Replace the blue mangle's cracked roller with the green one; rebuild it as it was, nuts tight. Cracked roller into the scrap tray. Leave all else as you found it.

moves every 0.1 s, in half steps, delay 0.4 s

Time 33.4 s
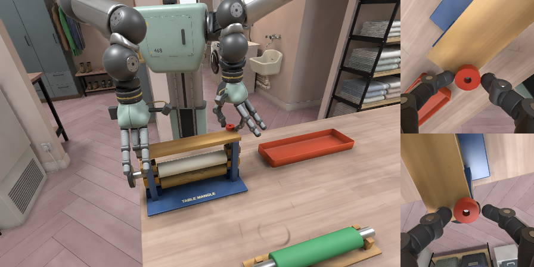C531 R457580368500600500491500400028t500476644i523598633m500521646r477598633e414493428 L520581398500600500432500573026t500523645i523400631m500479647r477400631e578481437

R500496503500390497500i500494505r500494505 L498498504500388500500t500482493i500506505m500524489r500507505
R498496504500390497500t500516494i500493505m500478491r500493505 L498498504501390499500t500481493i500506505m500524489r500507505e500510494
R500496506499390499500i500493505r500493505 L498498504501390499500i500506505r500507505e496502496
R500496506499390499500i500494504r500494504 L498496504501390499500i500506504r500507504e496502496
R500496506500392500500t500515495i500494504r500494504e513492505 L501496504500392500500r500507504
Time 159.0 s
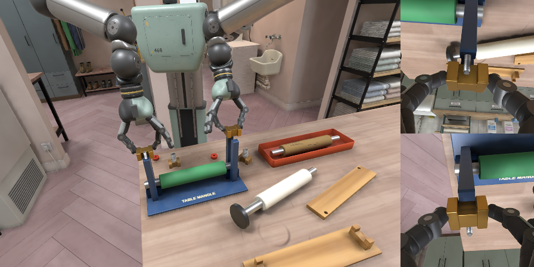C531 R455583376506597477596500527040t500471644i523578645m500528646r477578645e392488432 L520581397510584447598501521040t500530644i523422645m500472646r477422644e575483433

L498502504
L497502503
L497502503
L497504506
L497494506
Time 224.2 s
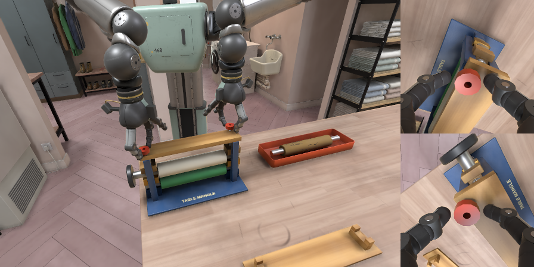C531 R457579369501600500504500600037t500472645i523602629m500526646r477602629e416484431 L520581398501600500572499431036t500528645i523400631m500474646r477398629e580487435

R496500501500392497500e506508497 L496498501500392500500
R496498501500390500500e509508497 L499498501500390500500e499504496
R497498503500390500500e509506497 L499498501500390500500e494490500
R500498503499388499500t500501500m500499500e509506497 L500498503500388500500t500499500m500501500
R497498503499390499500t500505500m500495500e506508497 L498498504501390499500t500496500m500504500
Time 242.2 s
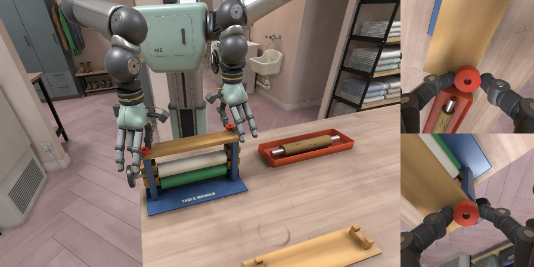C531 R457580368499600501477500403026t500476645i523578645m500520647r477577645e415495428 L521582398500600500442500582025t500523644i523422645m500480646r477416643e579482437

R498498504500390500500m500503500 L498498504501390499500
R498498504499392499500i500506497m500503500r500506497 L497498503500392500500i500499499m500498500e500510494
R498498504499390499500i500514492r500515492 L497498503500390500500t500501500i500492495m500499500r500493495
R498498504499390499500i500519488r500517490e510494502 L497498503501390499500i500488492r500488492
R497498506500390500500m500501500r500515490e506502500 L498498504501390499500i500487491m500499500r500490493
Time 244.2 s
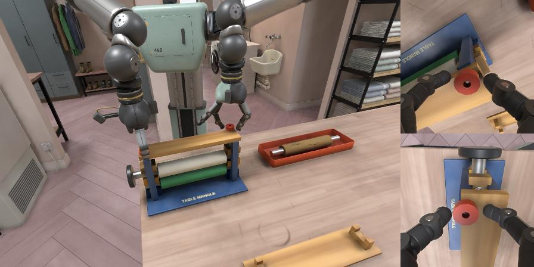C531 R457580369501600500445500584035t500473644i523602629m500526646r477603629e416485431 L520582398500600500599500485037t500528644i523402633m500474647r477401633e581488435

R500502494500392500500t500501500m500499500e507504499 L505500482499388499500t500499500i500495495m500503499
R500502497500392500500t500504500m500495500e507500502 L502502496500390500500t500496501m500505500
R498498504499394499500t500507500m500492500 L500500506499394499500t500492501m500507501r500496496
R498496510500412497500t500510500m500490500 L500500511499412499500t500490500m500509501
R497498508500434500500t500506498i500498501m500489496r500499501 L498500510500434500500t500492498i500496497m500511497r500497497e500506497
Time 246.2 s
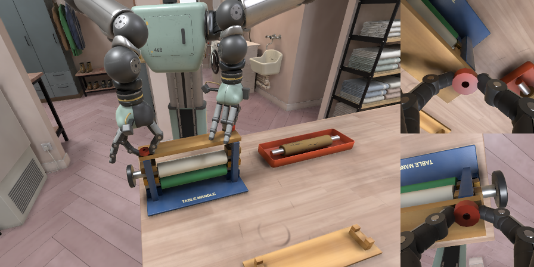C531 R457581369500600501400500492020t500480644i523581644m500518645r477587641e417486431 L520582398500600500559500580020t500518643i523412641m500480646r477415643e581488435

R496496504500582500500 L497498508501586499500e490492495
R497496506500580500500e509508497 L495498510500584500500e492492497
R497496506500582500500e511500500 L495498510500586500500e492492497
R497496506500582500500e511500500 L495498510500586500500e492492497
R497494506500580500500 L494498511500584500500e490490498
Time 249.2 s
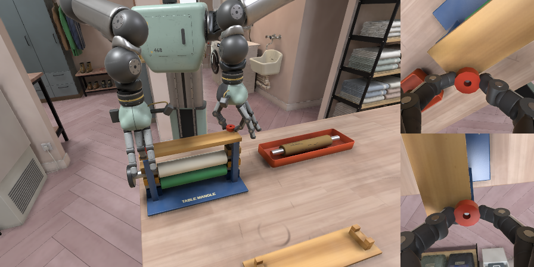C531 R457581368499600501525501403020t500480643i523579645m500518645r477586642e415492429 L520582397500600499410500544020t500520644i523422645m500482646r477416643e579482436

R497496506499522499500e506498500
R497494506497546500500
R497492506499566501500e507506499
R498492504500576500500e510504499
R498490504500572500500e507508499
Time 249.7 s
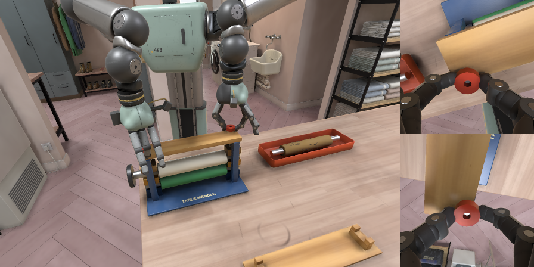C531 R457581368499600500544500410020t500480643i523579645m500518645r477586642e415492429 L520582397500600499402500518020t500520644i523422645m500482646r477416643e579483436

R498490504499558499500e506508497
R497498506500498500500e508502500 L498498504500500500500
Re513502499
hold
hold
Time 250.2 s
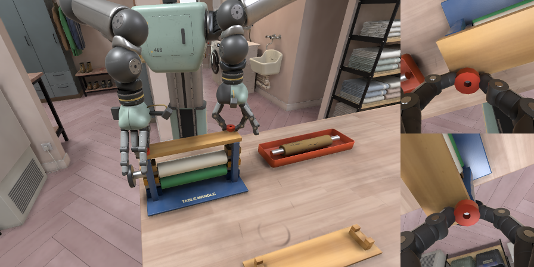C531 R457581368500600500485500401020t500480643i523579645m500518645r477586642e415493428 L520582397500600499402500518020t500520644i523422645m500482646r477416643e579483436

hold
R498496504500510500500
R498496504500520500500
R498496504500514500500
hold
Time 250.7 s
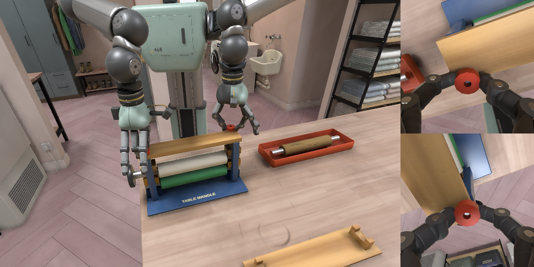C531 R457581368499600500495500400020t500480643i523579645m500518645r477586642e415492428 L520582397500600499402500518020t500520644i523422645m500482646r477416643e579483436

hold
hold
hold
R498494507
hold
hold
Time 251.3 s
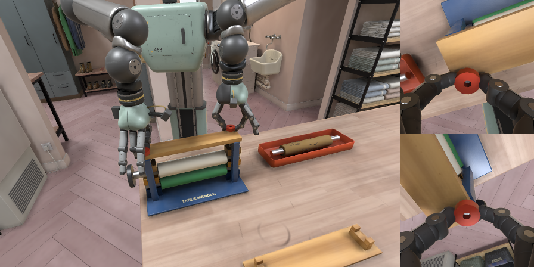C531 R457581368499600501487500401020t500480643i523579645m500518645r477586642e415493428 L520582397500600499402500518020t500520644i523422645m500482646r477416643e579483436

L498498504500512500500
L498498504499522501500
L498498504499516501500
hold
hold
hold
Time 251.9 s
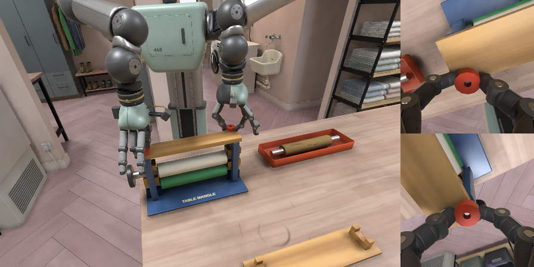C531 R457581368499600500486500401020t500480643i523579645m500518645r477586642e415493428 L520582397500600499403500524020t500520644i523422645m500482646r477416643e579483436

hold
hold
L500498506
hold
hold
L498498507500506500500
L498498507500512500500
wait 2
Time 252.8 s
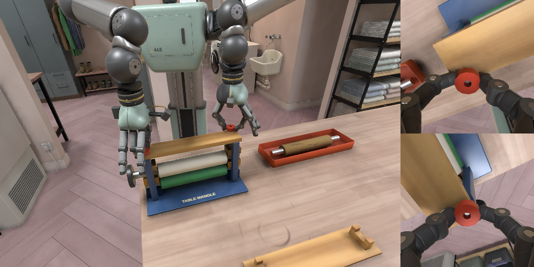C531 R457581368499600500486500401020t500480643i523579645m500518645r477586642e415493428 L520582397500600499404500528020t500520644i523422645m500482646r477416643e579483436

R498490507t500523490i500499500m500465481 L498494504t500475488m500534483r500496497
R498488507t500508497i500499500m500487495 L498492504t500491497m500513496r500499499
Rt500499500i500501500m500499500 L500490506t500501500m500501500r500499500
R498486507t500500499i500501500m500499500 L498490507t500499500m500501500
R498484504t500500499m500499499 L497486506t500499499m500501499
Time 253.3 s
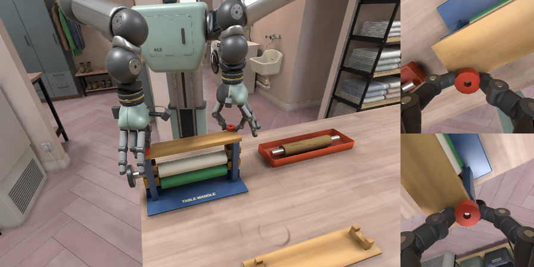C531 R457581369499600500487500401021t500480643i523579645m500518646r477586642e415493428 L520582397500600499405500533020t500520644i523422645m500482646r477416643e579483436

R498482504 L498480504t500499499m500501499
R497474506t500498500m500500499 L497470503t500502500i500496498m500498499r500496498
R496460504t500493501i500505497m500506500r500504497e510476510 L497458503t500507500i500491495m500493499r500493496
R487442507t500489502i500512493m500511501r500509494e504458516 L503442509t500511501i500486492m500489500r500491494
R478426512t500486502i500514492m500513501r500512491e495448521 L509426519t500513501i500486492m500488501r500488491
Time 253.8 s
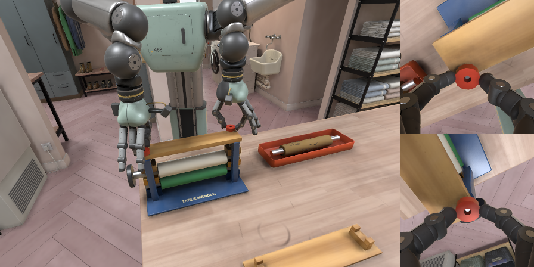C531 R457578369499600500486500401024t500479643i523580645m500520646r477586642e415492429 L521579397500600499406500533024t500522644i523422645m500480647r477416643e580482437

R465418521t500486501i500513491m500513501e479440525 L517418536t500514501i500488492m500488501e517468542
R454420527t500491500i500510492m500509500r500507494e466442528 L522420548500502500500t500509500i500490492m500491500r500492494e521458555
R452434528i500504496r500508493e467452526 L524434546i500493494r500494494e521466552
R458452523500500500500t500497500i500505496r500506495e475458526 L520450539i500495496r500496496e517482539
R471470513e488472519 L513470526i500497498m500499500r500497497
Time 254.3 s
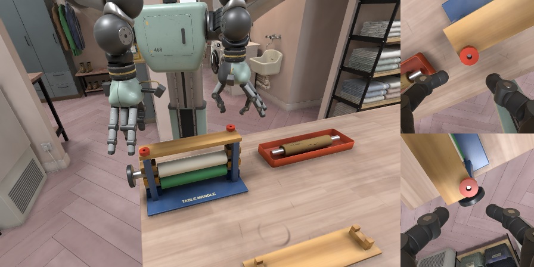C531 R453561371499600500486500401049t500466645i523594636m500533647r477595635e412479434 L523563401500600499406500533049t500534645i523405636m500467647r477404635e583475444

R483482508r500503497 L509482516
R491492505i500504497 L504492507
Ri500504496
R496498504i500504496r500503497
hold
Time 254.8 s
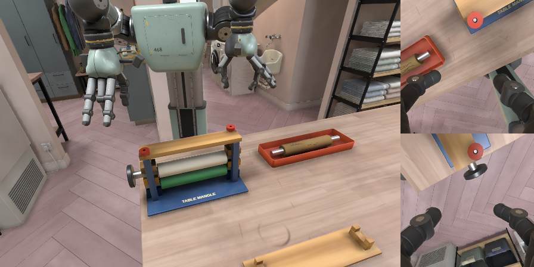C531 R444550376499600500486500401059t500461645i523597634m500538647r477601631e405469439 L528551409500600498406500533059t500539645i523397629m500462646r477399630e588470454

hold
hold
R500502503
hold
R497500503
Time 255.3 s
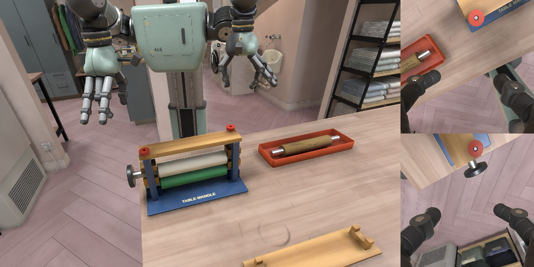C531 R444549376499600500486500401060t500460645i523602629m500538647r477600631e404468440 L529551409500600499406500533059t500539645i523397629m500462646r477398629e588470455

hold
hold
hold
hold
hold
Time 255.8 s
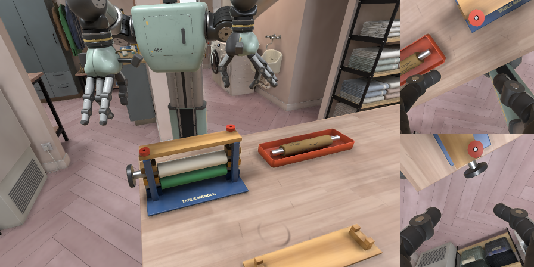C531 R444550375499600500486500401060t500460645i523602629m500538647r477600631e405468440 L529551409500600499406500533059t500539645i523397629m500462646r477398629e588470455

hold
hold
hold
hold
hold
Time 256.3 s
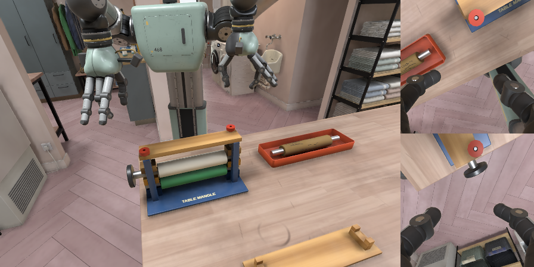C531 R444549376499600500486500401060t500460645i523602629m500538647r477600631e405468440 L529551409500600499406500533059t500539645i523397629m500462646r477398629e588470455

hold
hold
hold
hold
hold
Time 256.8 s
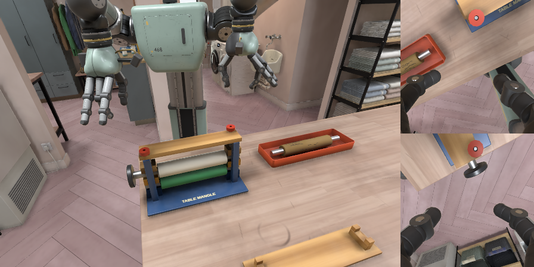C531 R444550376499600500486500401060t500460645i523602629m500538647r477600631e405468440 L529551409500600499406500533059t500539645i523397629m500462646r477398629e588470455

done
